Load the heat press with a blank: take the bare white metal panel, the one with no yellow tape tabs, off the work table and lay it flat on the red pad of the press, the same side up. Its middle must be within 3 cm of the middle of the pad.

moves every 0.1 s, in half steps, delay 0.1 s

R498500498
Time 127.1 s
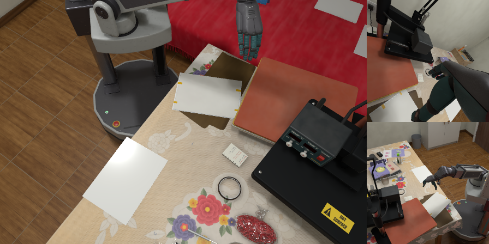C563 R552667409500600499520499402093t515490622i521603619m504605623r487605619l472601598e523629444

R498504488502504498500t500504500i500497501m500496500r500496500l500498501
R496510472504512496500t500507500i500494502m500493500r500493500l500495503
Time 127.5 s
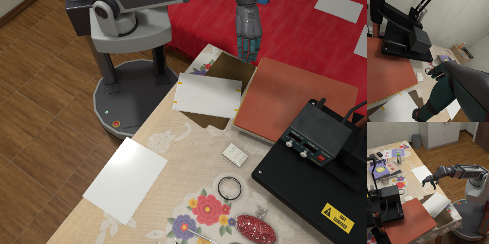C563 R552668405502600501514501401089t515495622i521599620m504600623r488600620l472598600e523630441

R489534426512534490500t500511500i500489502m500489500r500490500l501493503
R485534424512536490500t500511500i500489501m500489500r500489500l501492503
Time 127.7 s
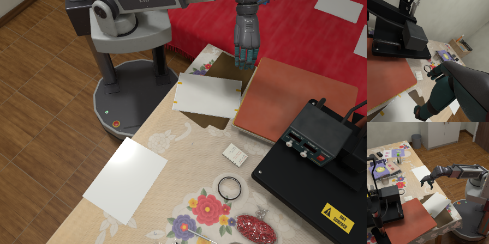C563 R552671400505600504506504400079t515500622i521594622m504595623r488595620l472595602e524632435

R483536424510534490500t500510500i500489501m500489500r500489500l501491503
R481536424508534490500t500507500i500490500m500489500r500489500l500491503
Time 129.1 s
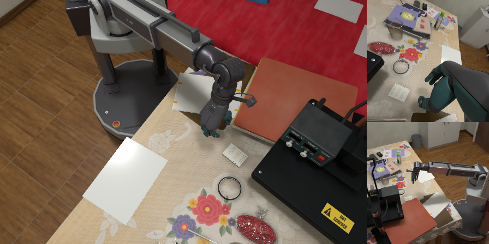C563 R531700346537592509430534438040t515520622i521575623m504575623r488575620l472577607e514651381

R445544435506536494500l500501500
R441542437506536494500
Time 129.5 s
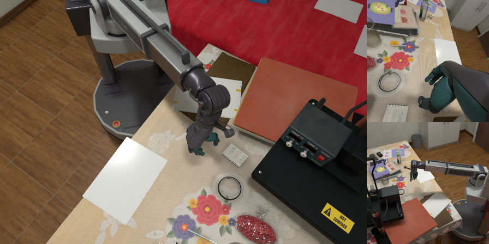C563 R520709333543590503418541460040t515520622i521575623m504575623r488575620l472577607e506658366

R435544443506538494500l500499500
R433544447506536496500
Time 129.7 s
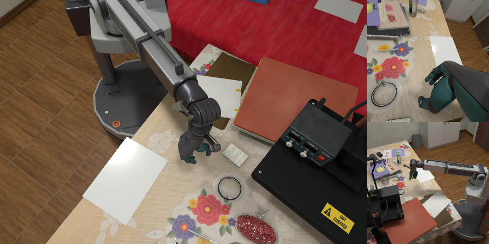C563 R512715325546589498414544476040t515520622i521575623m504575623r488575620l472577607e501662360

R431544449506536496500l500501500
R431546451506538496500
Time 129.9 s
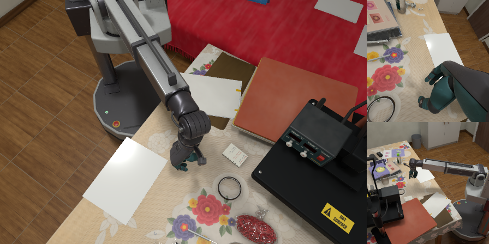C563 R505720319547588494412546489040t515520622i521575623m504575623r488575620l472577607e496666353

R429546453506538496500
R425548455506536496500l501499500
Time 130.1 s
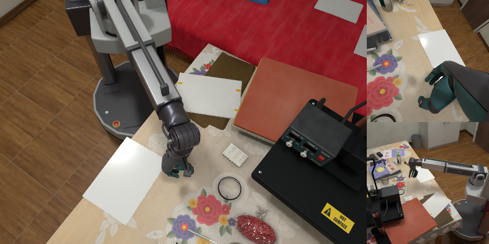C563 R499723315547587490412548499040t515520622i521575623m504575623r488575620l472577607e490670347

R423546459506536496500l501500500
R423548461506538496500
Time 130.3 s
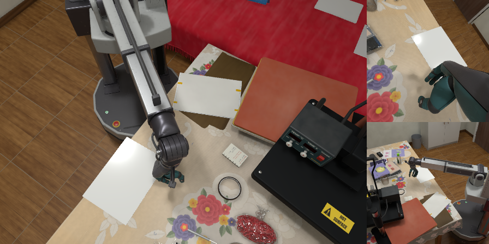C563 R489730309547587485414549515040t515520622i521575623m504575623r488575620l472577607e483674341

R428542467506534498500
R438536473506528498500
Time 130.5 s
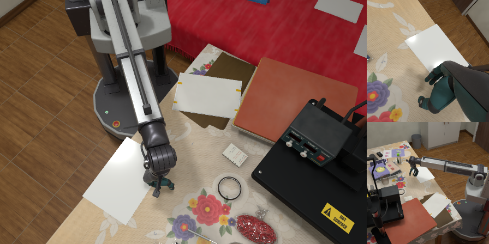C563 R481735305546586480418550528040t515520622i521575623m504575623r488575620l473578607e476678336

R452528479504522498500
R464522486502518498500
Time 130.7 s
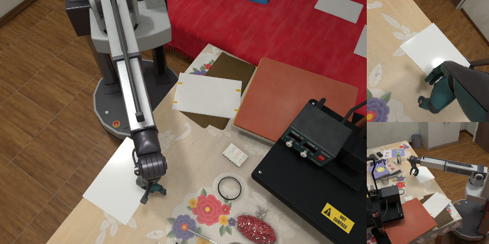C563 R475738303545586478422550537040t515520622i521575623m504575623r488575620l473578607e471681332

R478514492502510500500
hold
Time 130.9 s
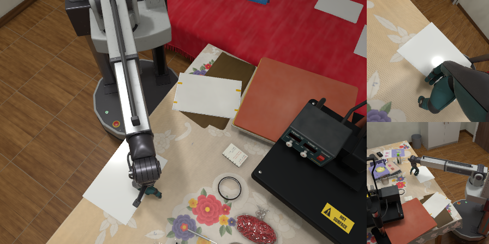C563 R472740301544586476424551541040t515520622i521575623m504575623r488575620l473578607e467684330

R496500500
hold
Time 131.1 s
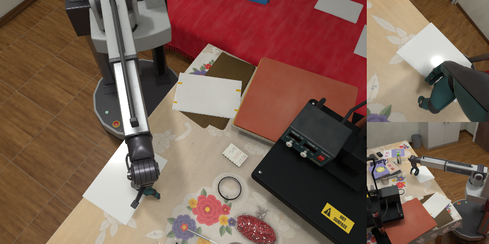C563 R471741301544587476424550542040t515520622i521575623m504575623r488575620l473578607e466684329

hold
hold
R502500498
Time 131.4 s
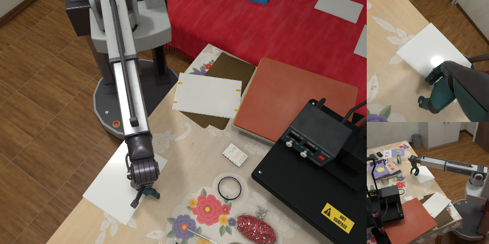C563 R471741301544587476424550542040t515520622i521575623m504575623r488575620l473578607e466684329

R504500500
R508502500
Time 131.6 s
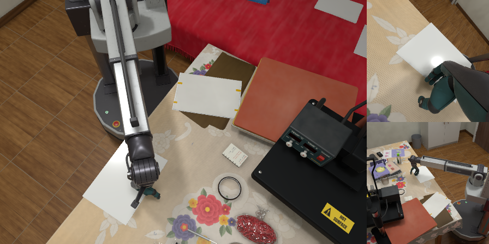C563 R471741301544587476424550542040t515520622i521575623m504575623r488575620l473578607e466684329

R510504500
R508506500
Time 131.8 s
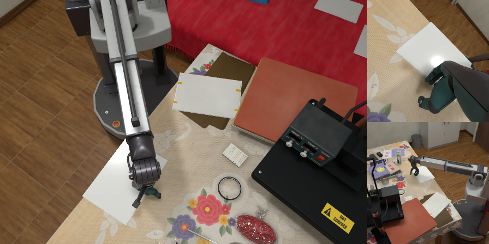C563 R472741301544587476424550542040t515520622i521575623m504575623r488575620l473578607e467684329

R506506500
R504508500
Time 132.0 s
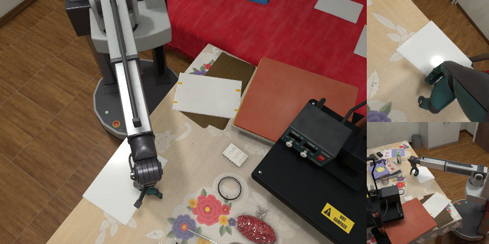C563 R473742301544587476424550542040t515520622i521575623m504575623r488575620l473578607e468685329

R502510500
R500510500
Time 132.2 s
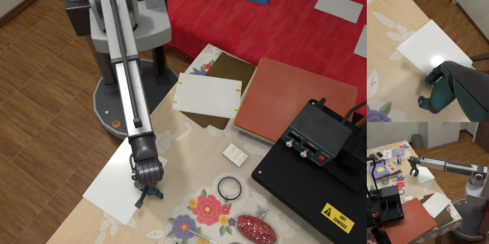C563 R474742301544587476424550542040t515520622i521575623m504575623r488575620l473578607e469686330

R500510500
R498512500
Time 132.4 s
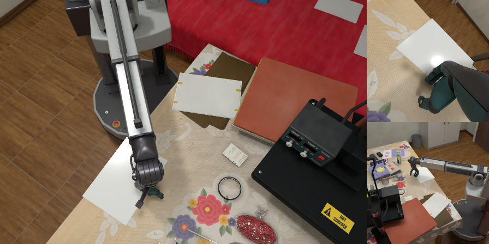C563 R474744301544587476424550542040t515520622i521575623m504575623r488575620l473578607e469686330

R498512498
R498512498
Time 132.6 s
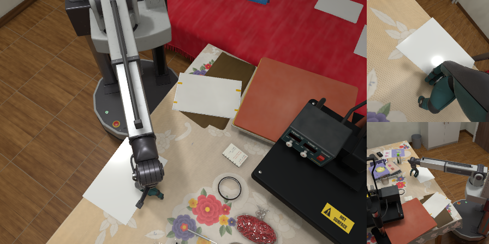C563 R474745302544587476424550542040t515520622i521575623m504575623r488575620l473578607e469688330

R500512500
R500500500
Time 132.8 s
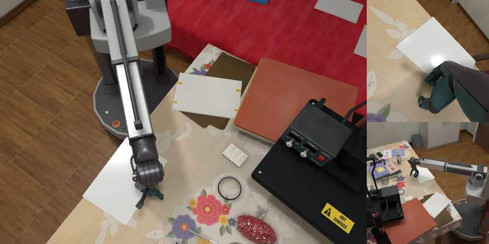C563 R474746301544587476424550542039t515520622i521573623m504574622r488575620l473578607e469688329

Ri500503500
hold
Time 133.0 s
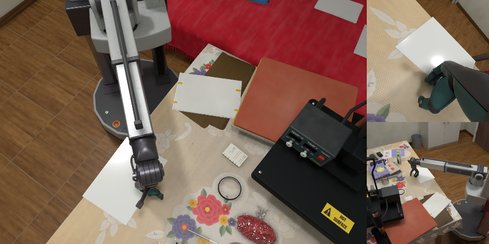C563 R474746302543587476424550542039t515520622i521573623m504574622r488575620l473578607e469689330

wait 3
R494502502
R488504506
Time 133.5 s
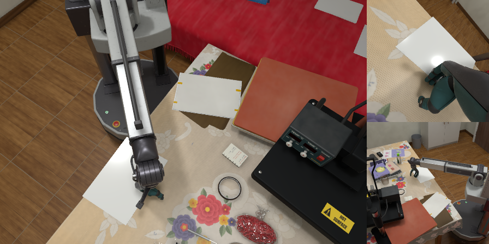C563 R474746301544587476424550542040t515520622i521574623m504575623r488575620l473578607e469688330

R482504510i500502501
R476504514
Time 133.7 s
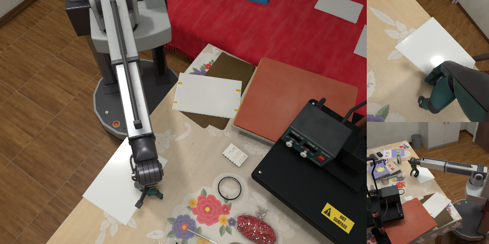C563 R473746302544587476424550542039t515520622i521573622m504574622r488575620l473578607e468689330

R468502518i500505501m500502501
R462502520
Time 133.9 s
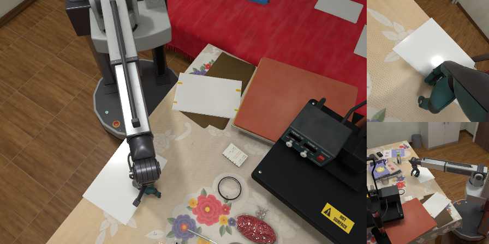C563 R471746304544587476424550542037t515520622i521571623m504573622r488575620l473578607e466689332

R460502521i500507500
R460504521i500507500m500503501
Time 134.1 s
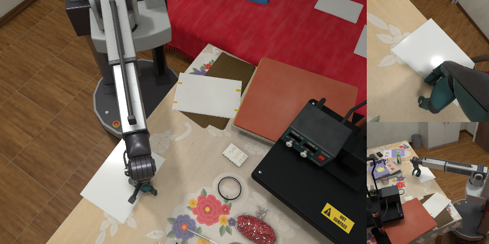C563 R467746306544587476424550542037t515520622i521572623m504573622r488575620l473578607e463689334

R464504520i500508500m500504501
R472502516
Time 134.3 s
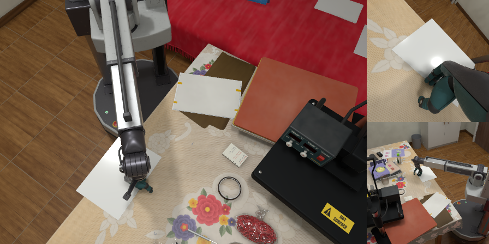C563 R463746308544587476424550542037t515520622i521572623m504573622r488575620l473578607e459689337

R484502508i500509500
R492504502m499504501
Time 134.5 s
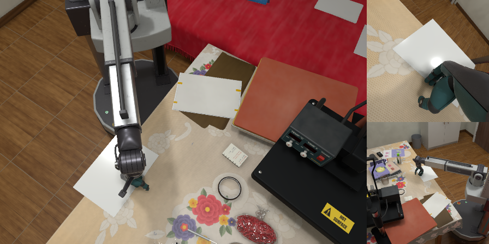C563 R460746310544587476424550542038t515520622i521573623m504574623r488575620l473578607e456688338

Ri500509500m499504501
hold
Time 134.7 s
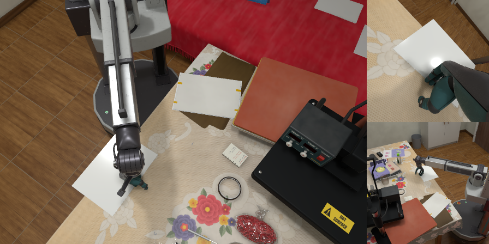C563 R459746310544587476424550542038t515520622i521573623m504574623r488575620l473578607e456688339

R498502498500500498500m500505501
R496490500496498494500i501510500
R490478502492496486500m500505501
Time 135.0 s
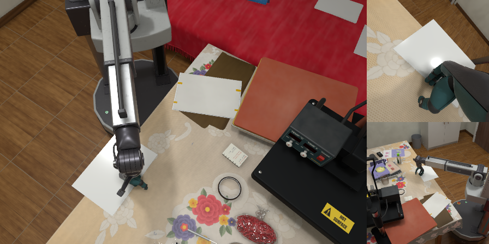C563 R459746310544587476424550542039t515520622i520573623m504574623r488575620l473578607e456688339

R474472506488490478500m500501500
R456472507486486472500i500495500m500497499
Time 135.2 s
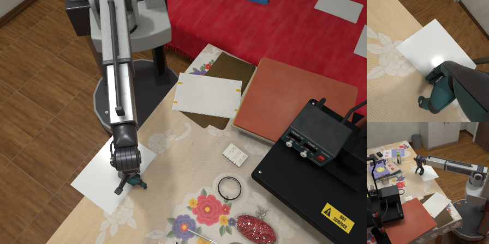C563 R459744310546585475425553540044t515520622i521580623m504578624r488575620l473578607e453687341

R430478511488484470500i500493500
R408484513490482470500
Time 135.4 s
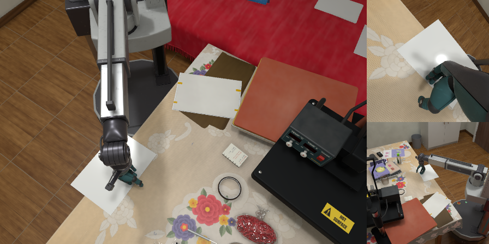C563 R454740311557577473430563532045t515520622i521582623m504578623r488575620l473578607e444685344

R394490515490482472500i500497500
R390494515490482474500
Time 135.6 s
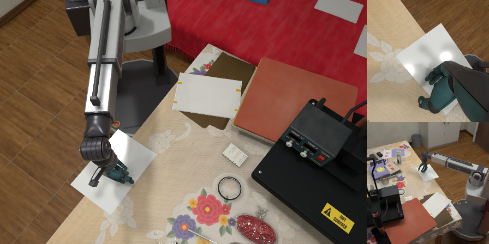C563 R445738313567569475435572526041t515520622i521577623m504576623r488575620l473578607e431684347

R390498513490482472500
R392502511490482470500
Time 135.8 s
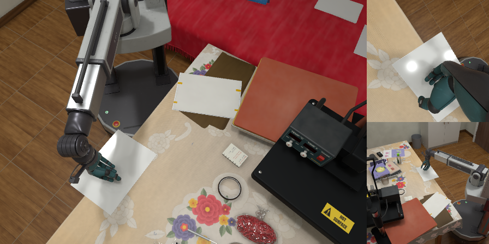C563 R434737315575561477441579519041t515520622i521575623m504576623r488575620l473578607e416685350

R392506509492482470500
R394510509494484470500
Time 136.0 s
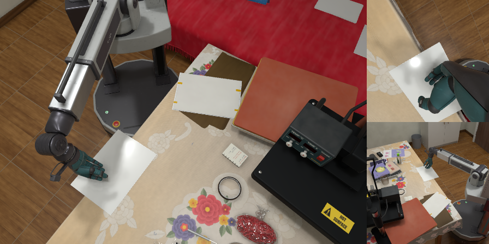C563 R423737316583552480450586512040t515520622i521575623m504576623r488575620l473578607e401687351

R398514507494484468500
R402518505496486466500
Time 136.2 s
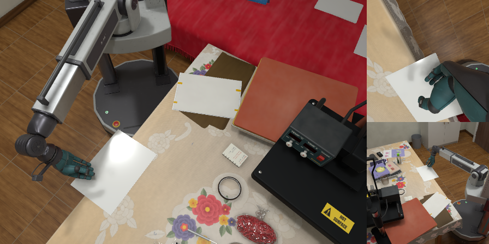C563 R414737317588544484457590508040t515520622i521575623m504576623r488575620l473578607e387691351

R416526507496490464500
R434536509496494464500
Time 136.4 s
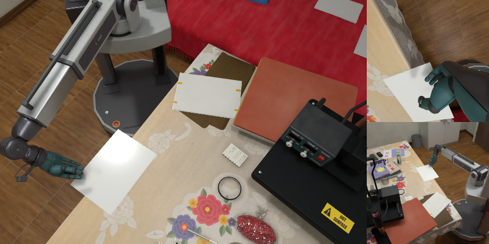C563 R401739319595530489471596504040t515520622i521575623m504576623r488575620l473578607e373696350

R456548509496498470500
R476556506498500474500
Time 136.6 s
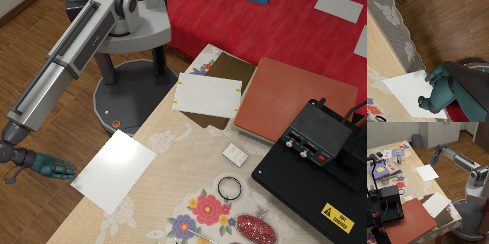C563 R394742320598516491484599502040t515520622i521575623m504576623r488575620l473578607e361704349

R494548502498500480500
R502532500500500486500
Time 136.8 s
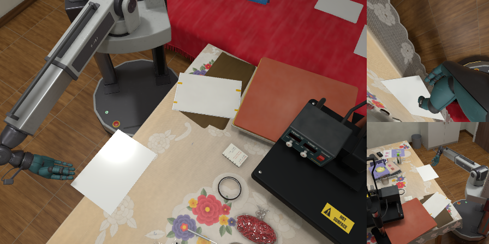C563 R391746320599509491491600500040t515520622i521575623m504576623r488575620l473578607e356713350

R504516500500500494500
hold
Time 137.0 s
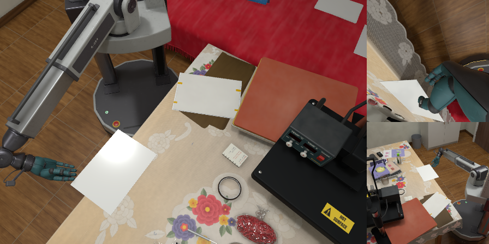C563 R391751321600500491500600500040t515520622i521575623m504576623r488575620l473578607e354718350

hold
hold
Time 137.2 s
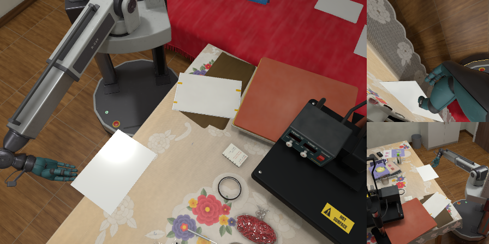C563 R391752321600499491501600500040t515520622i521575623m504576623r488575620l473578607e354719350

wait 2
R502500498
hold
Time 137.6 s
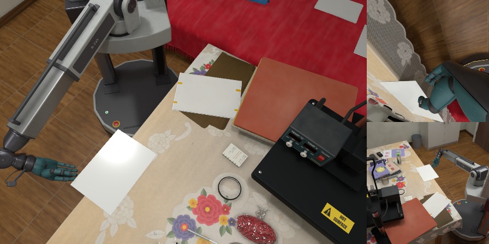C563 R391752321600500491500600500040t515520622i521575623m504576623r488575620l473578607e354719350

R502500498
hold
hold
